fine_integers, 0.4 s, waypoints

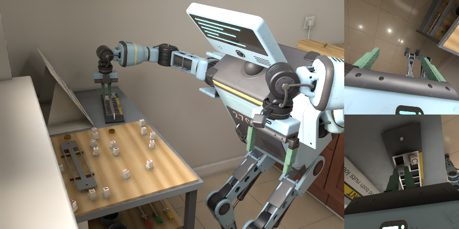R 417 -672 42, 1 0 -100, -93 35 -1, 15. L 420 323 229, 0 0 -100, 0 -100 0, 110. Base. Camera 1058 786 697, -52 -73 -43, -82 57 3
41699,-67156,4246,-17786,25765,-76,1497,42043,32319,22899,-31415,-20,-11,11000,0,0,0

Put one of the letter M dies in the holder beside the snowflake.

41697,-67152,4429,-17780,25765,-73,2997,42051,32309,22899,-31415,-21,-10,11000,6,-21,-2
